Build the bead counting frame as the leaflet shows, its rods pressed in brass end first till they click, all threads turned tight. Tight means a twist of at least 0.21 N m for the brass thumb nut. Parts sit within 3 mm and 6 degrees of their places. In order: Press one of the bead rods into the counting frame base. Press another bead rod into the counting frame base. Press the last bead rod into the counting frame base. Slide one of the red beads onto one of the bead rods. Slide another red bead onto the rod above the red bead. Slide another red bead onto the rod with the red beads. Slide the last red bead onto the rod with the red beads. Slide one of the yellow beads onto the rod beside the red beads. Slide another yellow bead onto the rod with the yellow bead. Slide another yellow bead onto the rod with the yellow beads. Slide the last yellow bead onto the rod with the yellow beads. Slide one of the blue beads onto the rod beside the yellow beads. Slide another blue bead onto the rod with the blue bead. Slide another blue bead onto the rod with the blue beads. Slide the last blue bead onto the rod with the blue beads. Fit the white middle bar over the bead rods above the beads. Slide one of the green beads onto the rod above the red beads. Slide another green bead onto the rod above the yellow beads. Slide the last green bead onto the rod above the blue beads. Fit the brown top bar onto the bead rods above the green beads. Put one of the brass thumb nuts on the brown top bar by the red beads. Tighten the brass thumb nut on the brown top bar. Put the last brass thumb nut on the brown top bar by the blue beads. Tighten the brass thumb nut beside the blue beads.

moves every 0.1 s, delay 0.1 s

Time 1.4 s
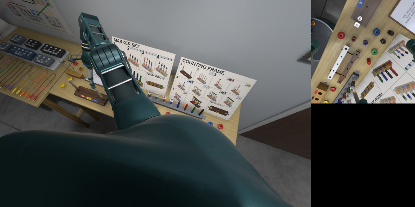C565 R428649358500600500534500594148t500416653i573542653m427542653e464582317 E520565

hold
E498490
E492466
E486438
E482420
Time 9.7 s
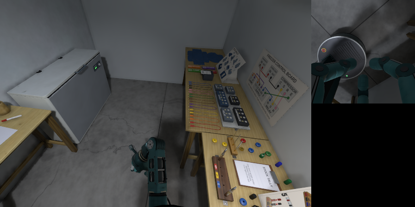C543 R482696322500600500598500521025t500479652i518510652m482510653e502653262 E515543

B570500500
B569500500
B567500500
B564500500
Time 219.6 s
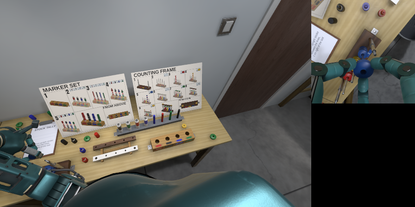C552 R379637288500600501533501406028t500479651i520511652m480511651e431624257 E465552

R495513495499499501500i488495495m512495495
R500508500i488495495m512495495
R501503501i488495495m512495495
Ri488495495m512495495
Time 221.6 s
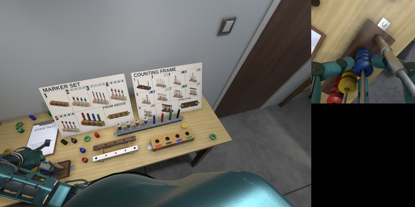C552 R374667284500600500536500407038t500473652i524514652m476514652e440634252 E465552

hold
hold
R500491500
R500481500
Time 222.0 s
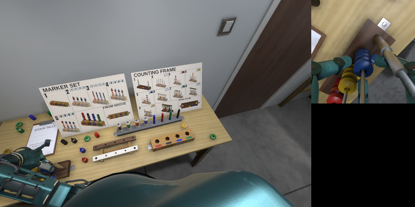C552 R374667284500600500536500407044t500470652i526515652m474515652e440634252 E465552

R500466500
R500454500t500496500i504502500m497502500
R500450500t500494500i505503500m495503500
R501453501
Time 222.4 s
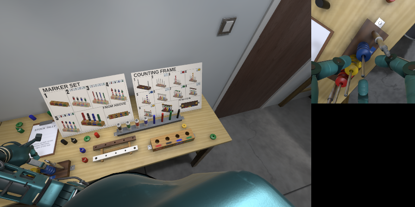C552 R374651284499600500536500407048t500468652i528516652m472516652e436630253 E465552

R506464504
R513476509501500500500
R526487517502500502500
R539495524503500503500
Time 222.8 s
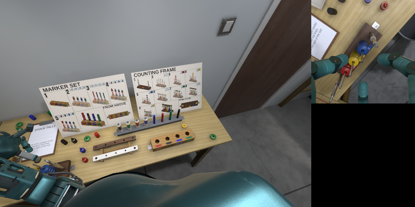C552 R378637287498600501536502407055t500464652i531518652m469518652e431625256 E465552

R547500527503500503500
R548504526503500502500
R548512521
R548520515500501499500
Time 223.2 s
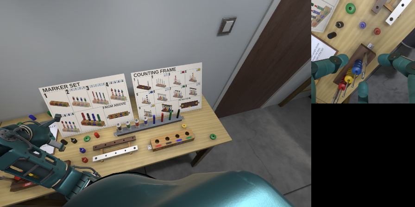C552 R398638298494600506536508407056t500464652i531518652m469518652e442633261 E465552

R547526510499503498500
R547528507498503498500
R547528505498503498500
R547528505498503498500
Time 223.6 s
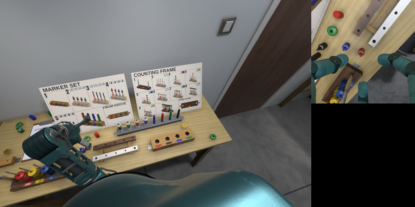C552 R419649302496600504533505406056t500464652i531518652m469518652e459643260 E465552

R547529505498503498500
R546528504498503498500
R541526503498503498500
R535523502499503498500
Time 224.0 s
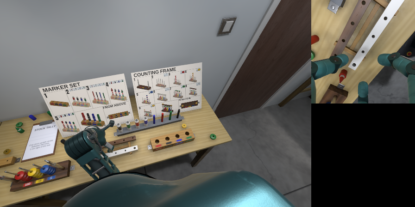C552 R439661304498600501529501404056t500464652i531518652m469518652e476649254 E465552

R523519501
R511514500500501499500
R503507500
hold
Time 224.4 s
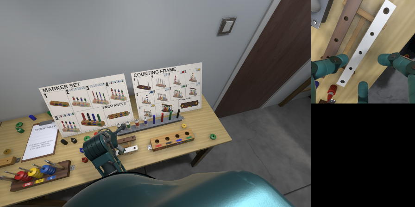C552 R447668304500600500526500404056t500464652i531518652m469518652e485651247 E465552

hold
R500500500
R500501500
R500505501
R500511501
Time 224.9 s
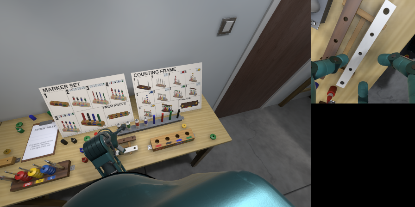C552 R447669304500600500526500404056t500464652i531518652m469518652e485652247 E465552

R501519501
R501526500
R501525500
R500521500
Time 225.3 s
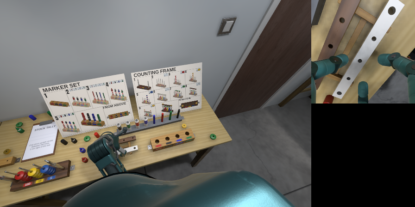C552 R448679304500600500526500404056t500464652i531518652m469518652e489652242 E465552

R500515500
R500510500
hold
R500501500
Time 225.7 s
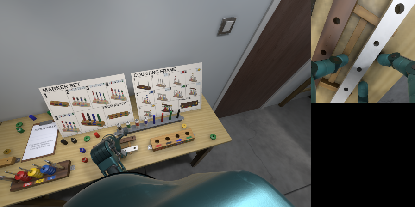C552 R448684304500600500526500404056t500464652i531518652m469518652e490652241 E465552

hold
Rt500504500i496497500m504498500
Rt500510500i491495500m509495500
Rt500511500i490494500m510494500
Rt500511500i490494500m510494500
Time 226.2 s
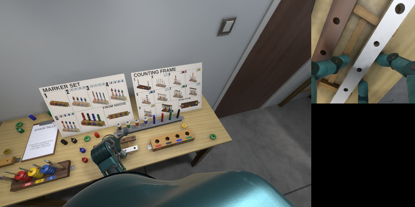C552 R448684304500600500526500403047t500468652i528516652m472516652e491652240 E465552

Rt500502501i499499500m502499500
Rt500502499i496498498m503498498
Rt500504498i495497497m505497497
Rt500507497i493496497m507496497
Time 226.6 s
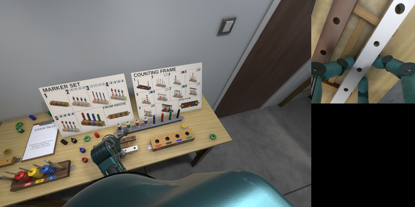C552 R448684304500600500526500403034t500474653i522512652m478513652e491652240 E465552

Rm505497499
Rt500506498m505497499
hold
hold
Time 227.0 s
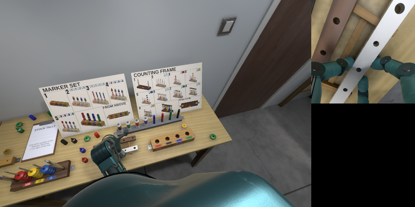C552 R448684304500600500526500404029t500474652i519511651m481511651e491652240 E465552

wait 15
R500492500
R499483500
R494473501
R487466502
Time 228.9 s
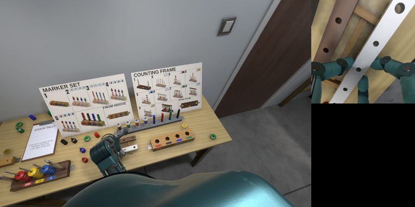C552 R447680304500600500526500403029t500474652i519511651m481511651e489652242 E465552

R475463504500500501500
R464465505
R458469505500501501500
R456471503
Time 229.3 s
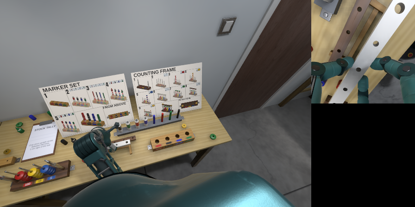C552 R437665306499600501526501403029t500474652i519511651m482511651e478650252 E465552

R455472501
R455473500500501500500
R455473498500501501500
R455473496
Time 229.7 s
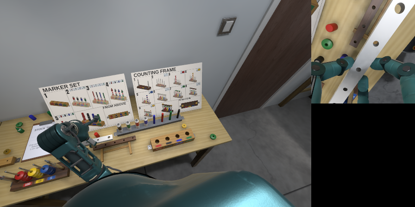C552 R418653307499600501525501403029t500474652i519511651m482511651e460643262 E465552

R456473493
R456475489
R456479483500499500500
R457484477
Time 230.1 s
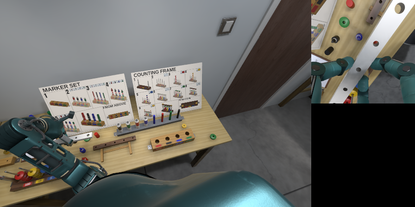C552 R399642304498600501524501403029t500474652i519511651m482511651e444632265 E465552

R458490471
R459494467500499500500
R461497465
R463500465
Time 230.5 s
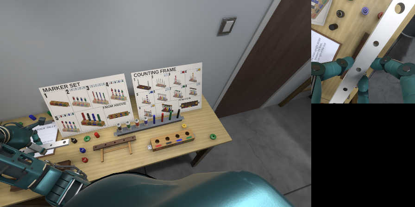C552 R380637292499600500526501403029t500474652i519511651m482511651e431624259 E465552

R468503468499500500500
R474504473
R483506483500499500500
R491508492
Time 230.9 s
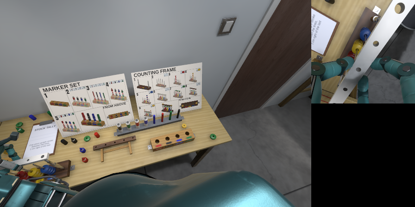C552 R366638278500600500526500403029t500474652i519511651m482511651e424617251 E465552

R497506497
hold
hold
hold
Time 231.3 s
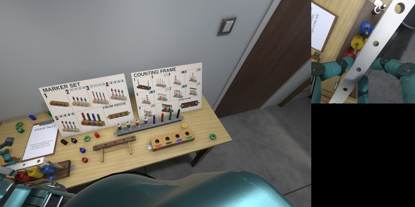C552 R364640276500600500527500404029t500474652i519511651m482511651e424617250 E465552

R499503505501501501500
R498508509502501501500
R499511508
R500512505501500501500
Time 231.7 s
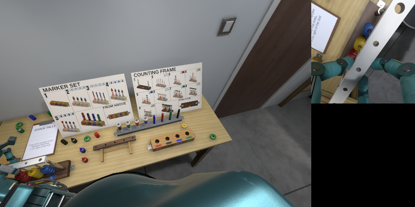C552 R363642278499600502526502403029t500474652i519511651m482511651e424618250 E465552

R500512502
R500511500
R500510499
R500510500
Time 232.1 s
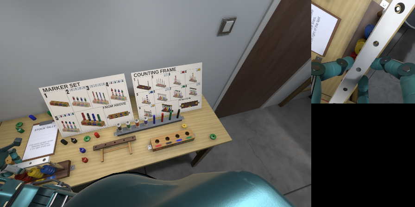C552 R363648279498600502526503403029t500474652i519511651m482511651e426620250 E465552

R500509500
R501508500
hold
R500501500
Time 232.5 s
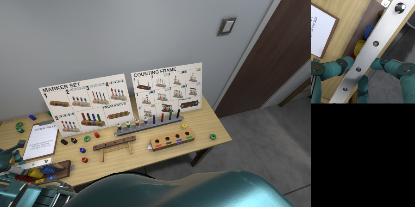C552 R363651279498600502526503403029t500474652i519511651m482511651e428622250 E465552

hold
hold
R500505500t500514495i487492494m513493494
R500511500t500524488i475485484m525486484
R500516500t500532482i468481475m532482475
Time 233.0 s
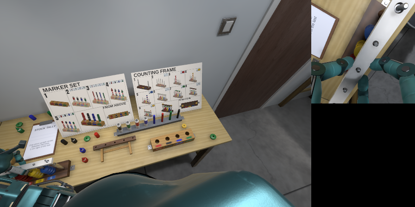C552 R363653279498600502526503403025t500474653i515509650m485509650e428622250 E465552

R500517501t500534481i473484479m527484479
R500515503t500534481i475486481
R500515504t500534482i479488484m521488484
Rt500526488i487493492m512493492
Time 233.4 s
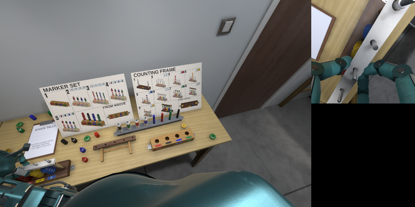C552 R362658279498600503526503403014t500472653i507504645m492504645e428624250 E465552

Rt500509496i506503503m494504503
R500505504t500497499i520511507m480511507
Rt500495499i522513507m478513507
Rt500495500i521512505m479512505
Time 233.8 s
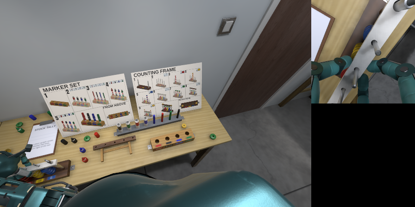C552 R363660279498600503526503403031t500470652i518510650m482510650e430625250 E465552

Ri509505502m491505502
Rt500500501i502501500m499501500
Ri498499500
Rt500501500m502499500
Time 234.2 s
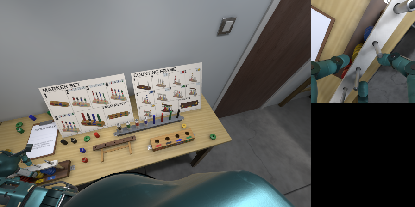C552 R363660279498600502526503403053t500466653i531518653m469518653e430625250 E465552

hold
R500499500
R500492500
R500483499
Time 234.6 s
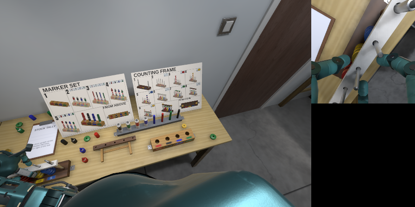C552 R363660279498600502526503403051t500467653i529517653m471517653e430625250 E465552

R501470499
R501459499t500502500i497498500m503498500
R500459500t500505499i494496498m506497498
R502466502t500502500i498499500m502499500
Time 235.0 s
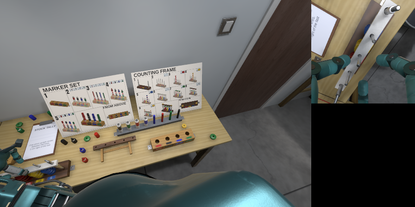C552 R363646279498600503526503403048t500468653i528516653m472516653e427621250 E465552

R507477514500500499500
R513487528499500498500
R519495539
R523502544499499499500
